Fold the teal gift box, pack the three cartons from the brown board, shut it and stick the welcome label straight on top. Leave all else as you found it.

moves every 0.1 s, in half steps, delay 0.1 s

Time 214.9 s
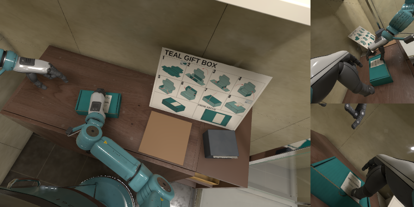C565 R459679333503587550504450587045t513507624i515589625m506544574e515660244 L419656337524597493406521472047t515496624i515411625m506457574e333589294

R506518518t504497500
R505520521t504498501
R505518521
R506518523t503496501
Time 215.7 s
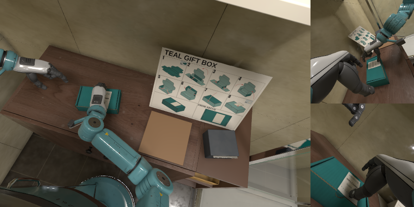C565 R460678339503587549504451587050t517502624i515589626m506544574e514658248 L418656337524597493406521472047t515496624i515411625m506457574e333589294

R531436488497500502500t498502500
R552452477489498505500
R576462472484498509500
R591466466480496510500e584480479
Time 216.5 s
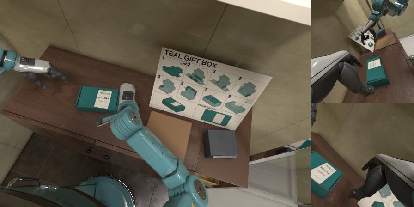C565 R489660328492595531506469595048t515504624i515589626m506544574e539650244 L419656337524597493406521472047t515496624i515411625m506457574e333589294

R564478476485498506500
R543486484491498504500
R520494493
R504500499497500500500
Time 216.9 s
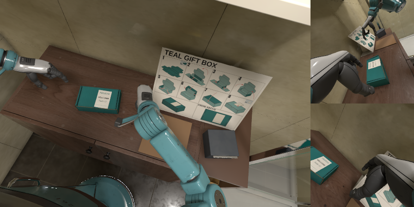C565 R500656323488597522505478597048t515504624i515589625m506544574e550644239 L419656337524597493406521472047t515496624i515411625m506457574e333589294

R500500500
hold
R492502503503500500500
R474508512506502498500
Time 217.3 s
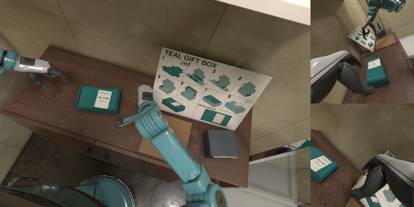C565 R500656323488597522505479598048t515504624i515589625m506544574e551644239 L419656337524597493406521472047t515496624i515411625m506457574e333589294

R452516522509502496500
R432524532514502492500
R418528537517502490500
R411528537519502492500e427526533
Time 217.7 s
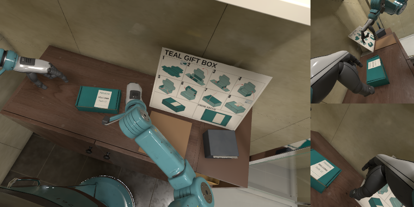C565 R489660328492595530506471595048t515504624i515589626m506544574e543648243 L419656337524597493406521472047t515496624i515411625m506457574e333589294

R409528538519504492500e425522530
R410528540520504490500e421520527
R414528538520502490500e424518521
R425530532519502492500e432514515
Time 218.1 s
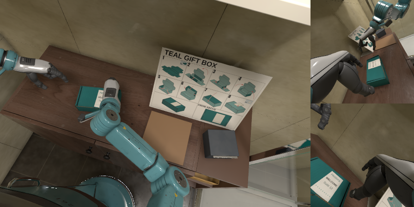C565 R468666338500590544505456590048t515504624i515589626m506544574e522654251 L419656337524597493406521472047t515496624i515411625m506457574e333589294

R442536525514502495500
R466544515
R486548505503500500500
R498542501
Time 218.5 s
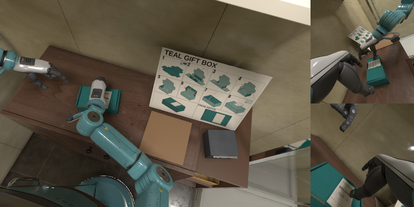C565 R460674342503587550505450587048t515504624i515589625m506544574e514656251 L418656337524597493406521472047t515496624i515411625m506457574e333589294

R500536500
R500530500
R502528499
R504528502t501499500
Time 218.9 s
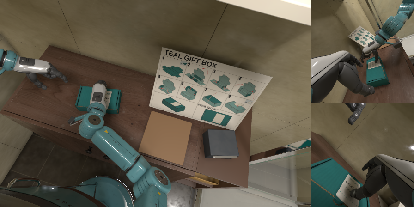C565 R459679342502586550505450586046t514506624i515589626m506544574e513657249 L419656337524597493406521472047t515496624i515411625m506457574e333589294

hold
Rt502496501
Rt503495501
Rt503494501
